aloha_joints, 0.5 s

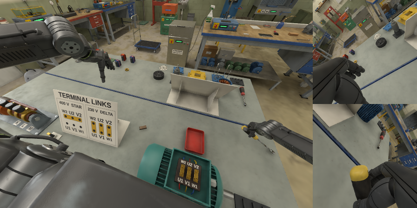R joints 67 56 -98 74 44 -41 50, 580 -429 67, -8 -22 -97, 99 -14 -5, 26, tips 11 19 106, 19 58 106, 3 58 107, -10 54 102, -23 54 92. L joints 8 109 4 125 83 -64 53, 443 369 404, 0 0 -100, -98 -21 0, 81, tips 13 10 103, 18 -89 104, 3 -90 105, -11 -90 102, -24 -88 86. Torso joints 813. Base. Camera 126 25 679, 61 21 -77, 33 -94 0
[0.134, 1.903, 0.063, 2.174, 1.455, -1.115, 0.921, 1.00, 0.013, 0.010, 0.103, 0.018, -0.089, 0.104, 0.003, -0.090, 0.105, -0.011, -0.090, 0.102, -0.024, -0.088, 0.086, 1.174, 0.978, -1.718, 1.287, 0.777, -0.714, 0.871, 0.32, 0.011, 0.019, 0.106, 0.019, 0.058, 0.106, 0.003, 0.058, 0.107, -0.010, 0.054, 0.102, -0.023, 0.054, 0.092, 0.813, 0.000, 0.000, 0.000]

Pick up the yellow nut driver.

[0.136, 1.902, 0.061, 2.174, 1.455, -1.115, 0.921, 1.00, 0.013, 0.010, 0.103, 0.018, -0.089, 0.104, 0.003, -0.090, 0.105, -0.011, -0.090, 0.102, -0.024, -0.088, 0.086, 1.066, 0.916, -1.697, 1.088, 1.049, -0.443, 0.708, 0.15, 0.010, 0.022, 0.106, 0.019, 0.057, 0.106, 0.003, 0.057, 0.107, -0.010, 0.052, 0.101, -0.023, 0.054, 0.092, 0.813, 0.000, 0.000, 0.000]
